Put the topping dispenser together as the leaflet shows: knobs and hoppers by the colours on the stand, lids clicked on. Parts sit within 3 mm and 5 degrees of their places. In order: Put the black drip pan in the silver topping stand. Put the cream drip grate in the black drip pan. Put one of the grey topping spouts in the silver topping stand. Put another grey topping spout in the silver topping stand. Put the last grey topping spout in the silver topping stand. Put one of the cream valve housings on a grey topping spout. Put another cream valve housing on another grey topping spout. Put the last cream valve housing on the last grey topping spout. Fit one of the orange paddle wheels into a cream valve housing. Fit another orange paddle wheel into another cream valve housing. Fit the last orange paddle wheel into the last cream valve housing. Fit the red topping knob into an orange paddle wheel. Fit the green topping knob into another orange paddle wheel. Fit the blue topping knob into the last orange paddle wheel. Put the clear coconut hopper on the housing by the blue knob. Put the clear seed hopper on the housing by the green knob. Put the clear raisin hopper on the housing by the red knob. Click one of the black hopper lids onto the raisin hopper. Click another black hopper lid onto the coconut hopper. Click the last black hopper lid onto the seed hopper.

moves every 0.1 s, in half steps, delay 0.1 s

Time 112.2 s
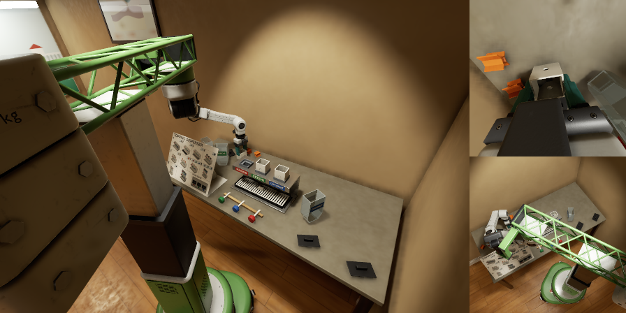C534 R496704573500600500426500432058e424608553

R500382494500448500500e469444515
R502378483499442499500e472444512
R503388465497438500500e478452509
R504404440499436501500e483464506
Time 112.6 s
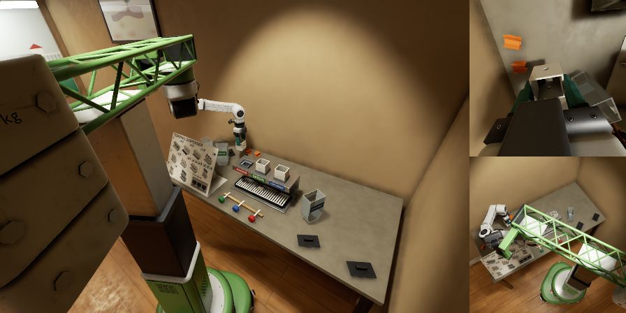C534 R496683571501600501452501412058e419599555

R508428416499436501500e489480503
R511448398500436500500e499494501
R512466385500440500500e508508500
R512476379500442500500e520520499
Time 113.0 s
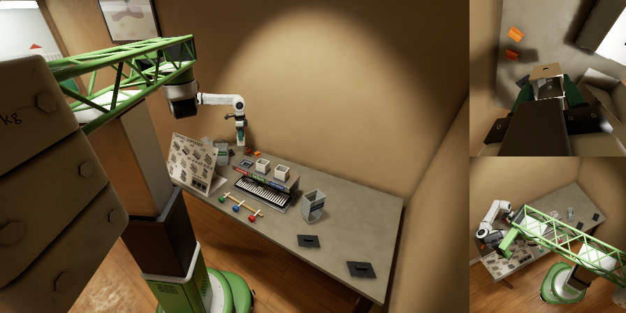C534 R498666555500600501496501400058e416594556

R514482378497444500500e531528499
R514484378497444500500e540534499
R514482378499446499500e552536497
R512484377500446500500e562542496
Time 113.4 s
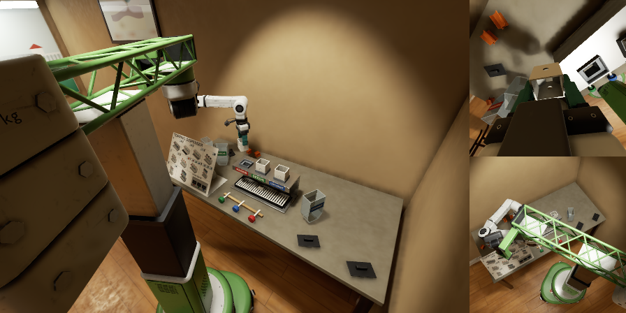C534 R501662527500600500541500409058e425601555

R511490387500446500500e569546491
R509500404499448501500e563550486
R507514432497458500500e543546483
R503526465499470499500e517536483
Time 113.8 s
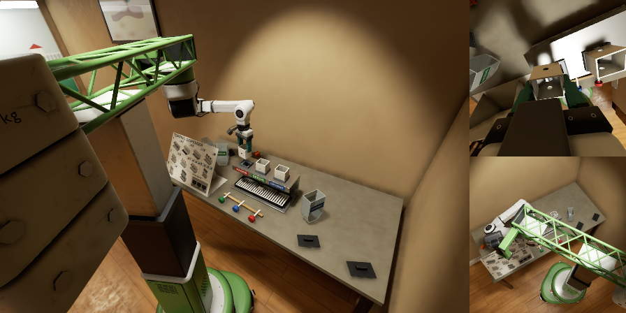C534 R503661504500600500571500430058e437611553

R503524489500482500500
R501512499500492500500
hold
hold
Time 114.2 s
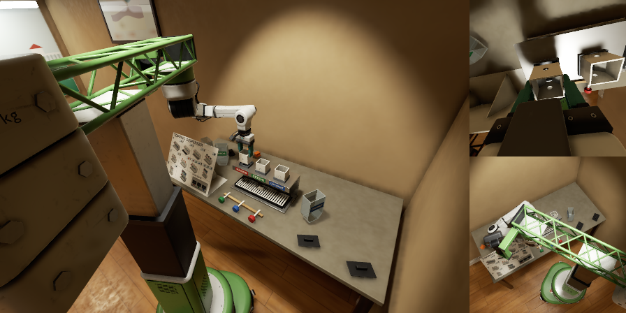C534 R503665502500600500579500439058e438614551

hold
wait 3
R499502499
R500506500
R500510500
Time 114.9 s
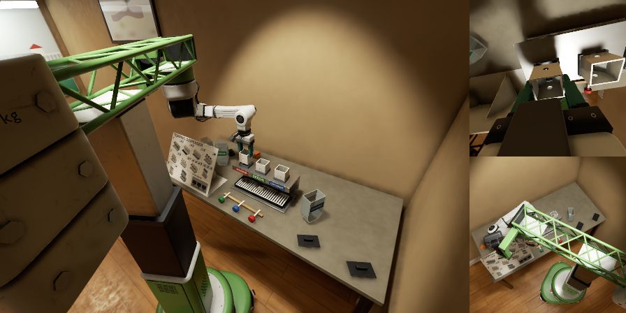C534 R503665502500600500579500438058e437614551

R500510500
R500510500
R500510500
R500508497
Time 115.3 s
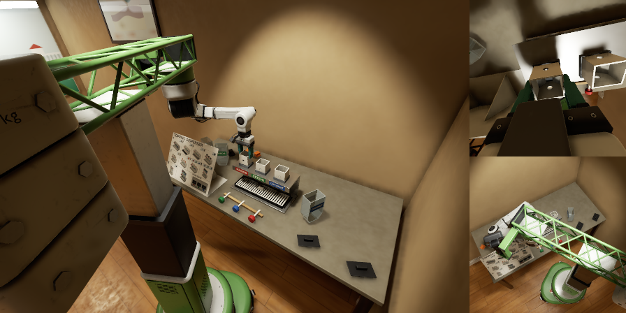C534 R503668502500600500579500438058e437615551

hold
R500500500
R499500504
R502500504
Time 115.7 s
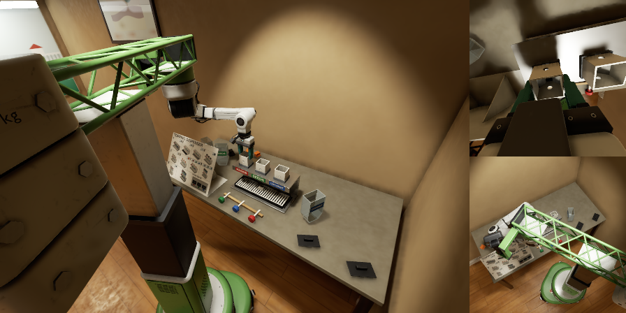C534 R503668502500600500579500438058e437615550

R503500500
R501500499501500501500
R497500497
hold
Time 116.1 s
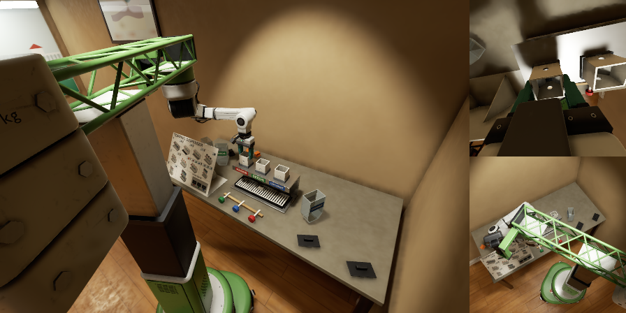C534 R503668502499600500579501438058e437615550

R500502500
R500506500
R501510499
R500510497
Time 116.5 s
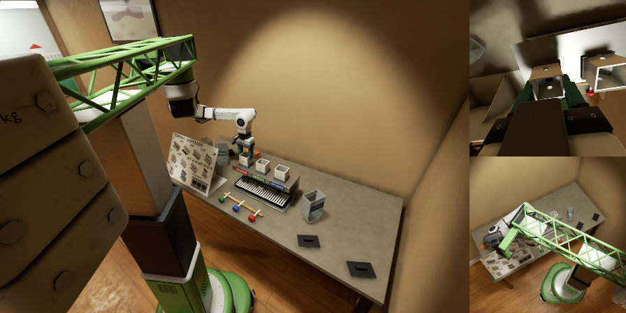C534 R503670502499600500579501438058e437616550

R499508499
hold
hold
R500500500500500500500
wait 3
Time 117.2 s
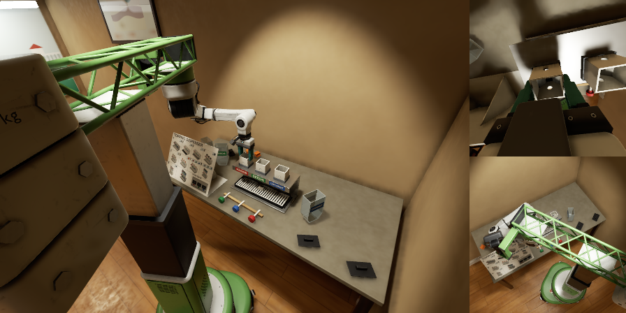C534 R503670502500600500579500438058e436616550

hold
R500500500500500500513
hold
hold
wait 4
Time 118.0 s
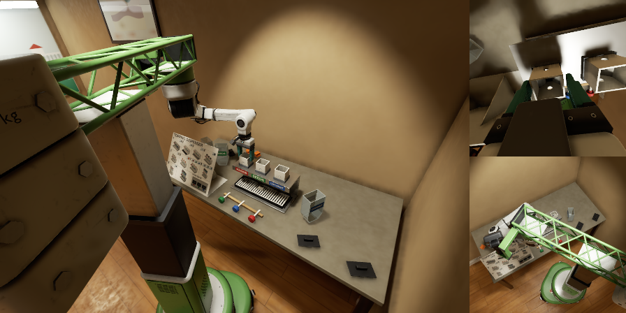C534 R503671502500600500579500438071e436616550

hold
R500486500
R499460499e510480510
R500428500500502500500e525440529
R499398501500508500500e531414537
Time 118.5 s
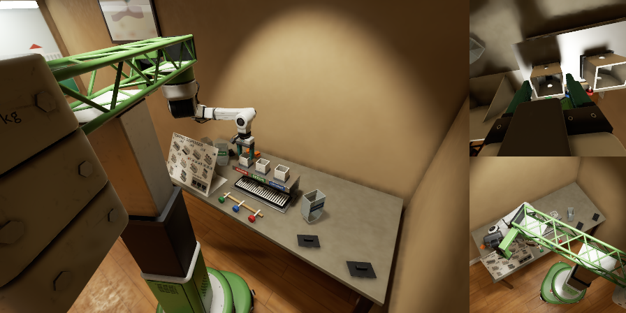C534 R503667502500600500579500439071e437615551

R486394517500516500500e507390539
R463418545500520500500e451400528
R443454575500520500500e394430510
R430488591499518501500
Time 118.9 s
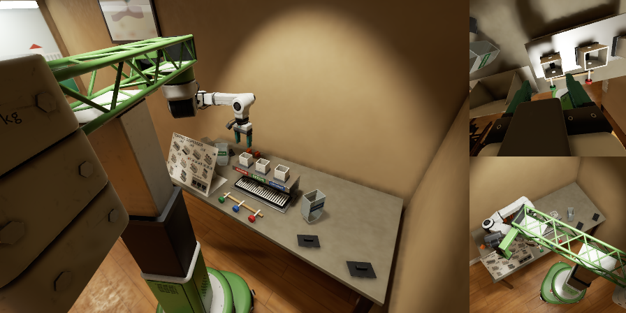C534 R498646508500600501571500430071e430592558

R425510597499518501500
R425518597500516500500
R423518598500516500500
R423518598501516501500
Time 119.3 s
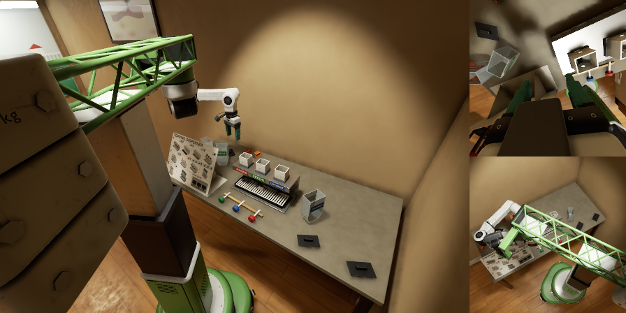C534 R485647526500600500563500422071e407589554

R423516598501518501500
R425516597500518500500
R425518597500516500500
R425518597503516500500
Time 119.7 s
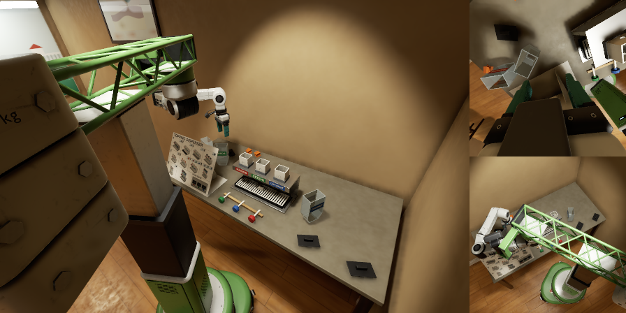C534 R466652549500600499552499415071e383586541

R425516597503518500500
R425516597500518500500
R425516597500516500500
R425518597501516501500
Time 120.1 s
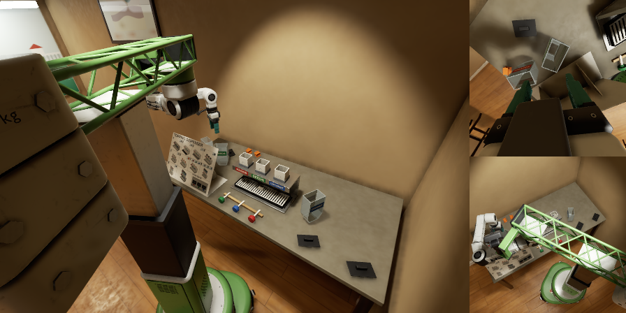C534 R450655570500600499541499409071e376586535

R425516597501516501500
R426518598500518500500e501500501
R428522597501518499500e509502508
R429534592503518500500
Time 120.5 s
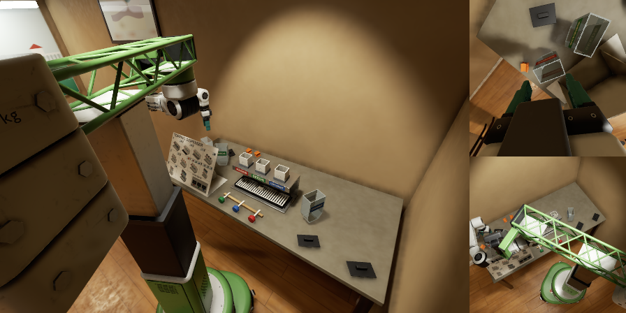C534 R434659590500600499530499405071e376586535

R437554584501520501500
R448578572501522501500
R462598552501522501500
R477614530503520500500e539558512
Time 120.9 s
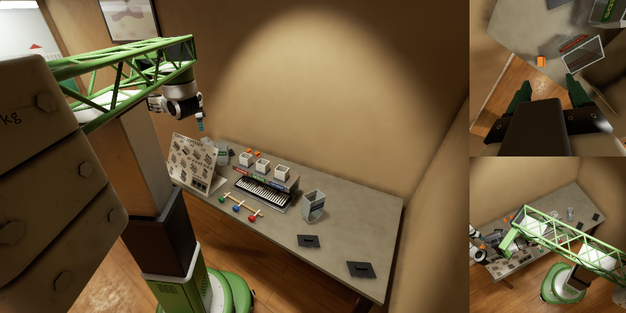C534 R423670606500600499518499402071e381592538

R491616516503518500500
R500610506501516501500
R506592500500512500500
R506564500500508500500
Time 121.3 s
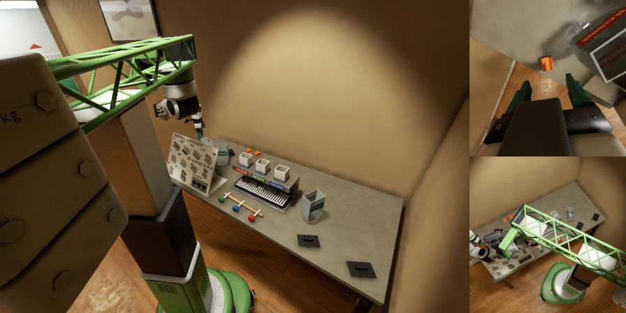C534 R419696610500600500503500400071e391607539

R503536500501506501500
R503516500
R501504499
hold
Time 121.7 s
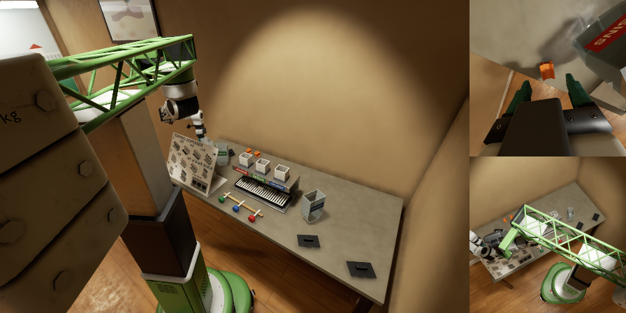C534 R419703610500600500500500400071e393610540

hold
hold
hold
hold
R500500500500500500482
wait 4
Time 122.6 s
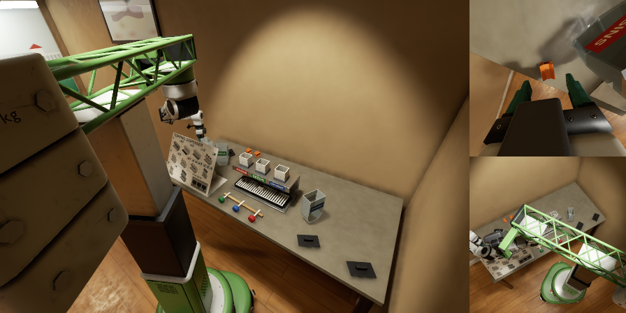C534 R419703610500600500500500400068e393610540

hold
hold
hold
R500510500
R500536500
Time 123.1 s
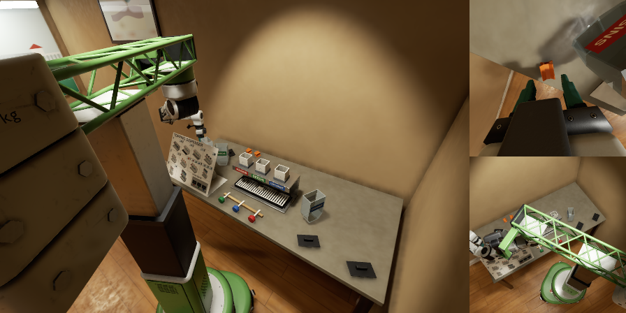C534 R419703610500600500500500400053e394610540

R503552500500500497500
R503550500
R500536500
hold
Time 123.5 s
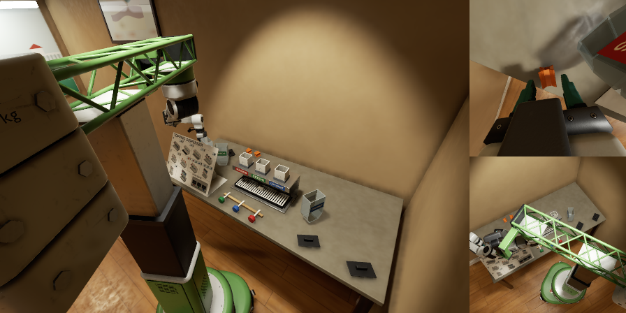C534 R419713610501600500500500400053e400616540

hold
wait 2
R500500500
hold
hold
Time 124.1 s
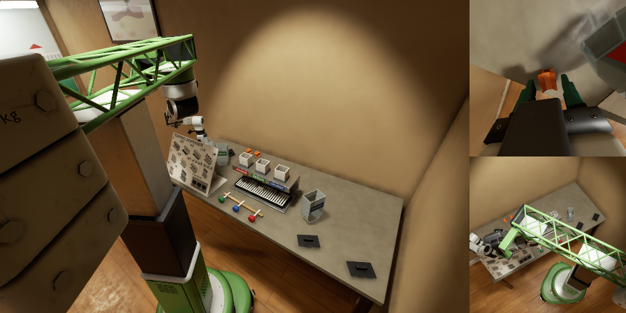C534 R419714610501600500500500400053e400617540

hold
R500498500500500500469
hold
hold
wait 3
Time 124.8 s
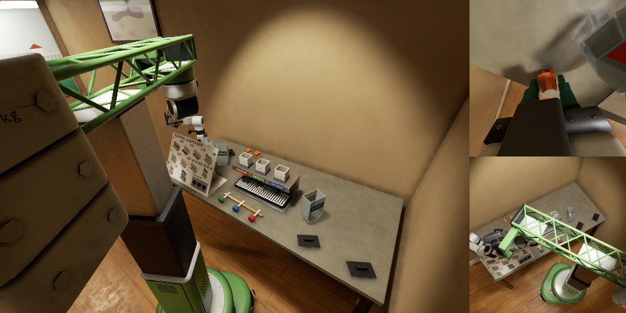C534 R419714610501600500500500400036e400617540

hold
hold
R500486500500498500500e489486503
R500456500500496500500
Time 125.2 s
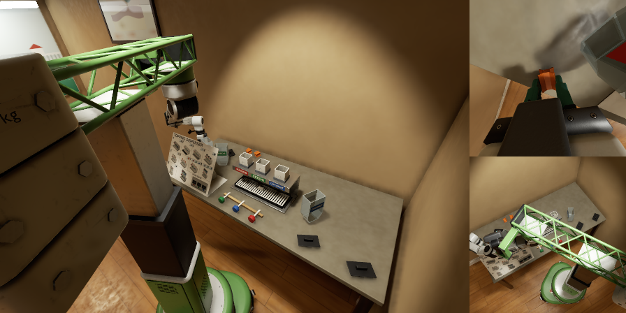C534 R419714610501600500500500400032e400616540

R499420499500494500500
R500390500500488500500
R501376499500484500500e448430497
R503370497499482501500e455426498
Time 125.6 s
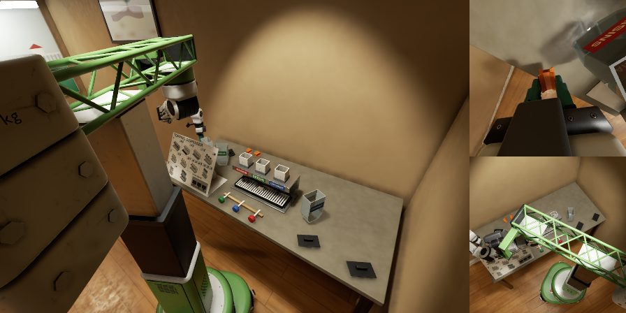C534 R419692610500600501508501400032e388604539

R507372490497482500500e459430494
R518376475499480499500e460432493
R534388455499478499500
R552410434499478501500
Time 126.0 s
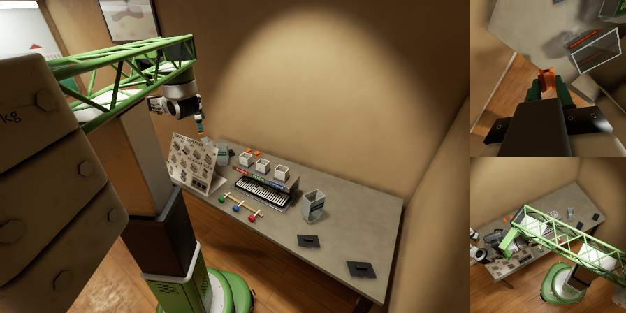C534 R423667605500600501523501403032e379590537

R566438416499478501500
R574464405499480499500
R576480399499482499500e487490490
R581488397499482499500
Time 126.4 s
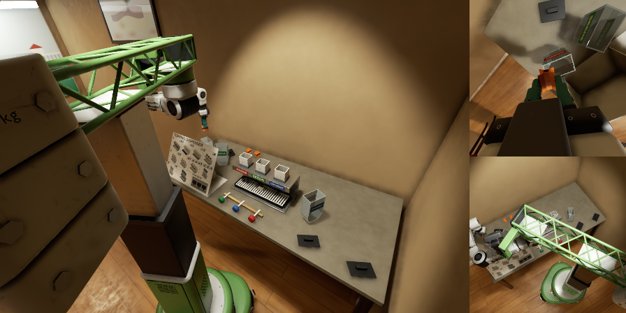C534 R436658589500600501535501406032e375586534

R582490396499482499500
R582492396499482499500
R582492396497482500500
R582492396497482500500e536512529
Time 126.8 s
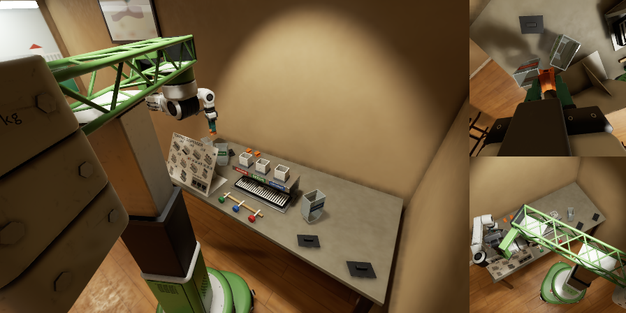C534 R452656567500600501548501412032e376586535

R581492397500484500500e545512534
R579492396500484500500e556516540
R579492396499482499500e568522542
R579490396499482499500e582528544
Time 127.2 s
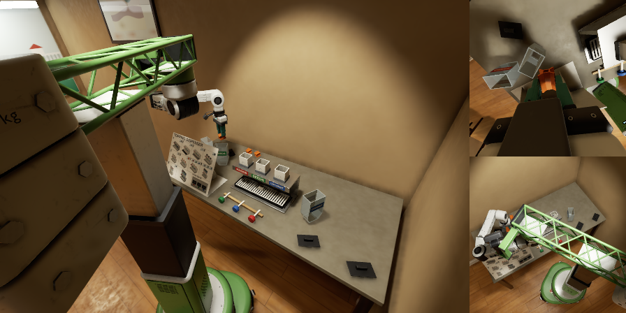C534 R471654543500600500559501419032e389590544

R579490399499482499500e597528545
R579492399500482500500
R578490397500482500500
R579490396499482499500
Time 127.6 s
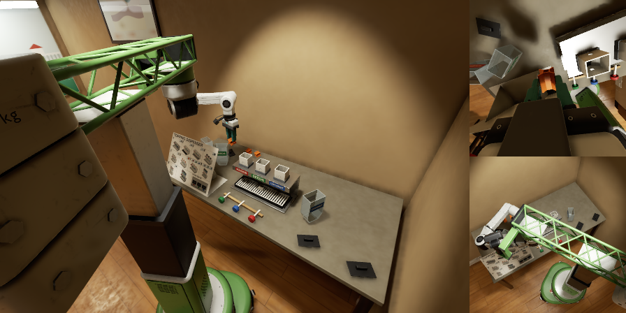C534 R488652521500600501569501428032e412596554

R575494400499482499500
R568504410500482500500e633526511
R551516432500486500500e605500506
R529528464499490499500e555490503
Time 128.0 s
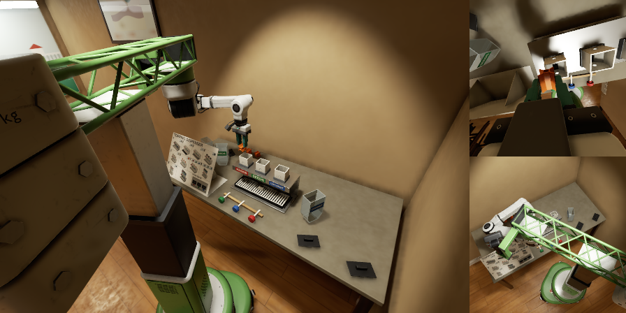C534 R502653503500600501577501436032e440601556

R510528487499494499500
R501516499
R500502500500498500500
hold
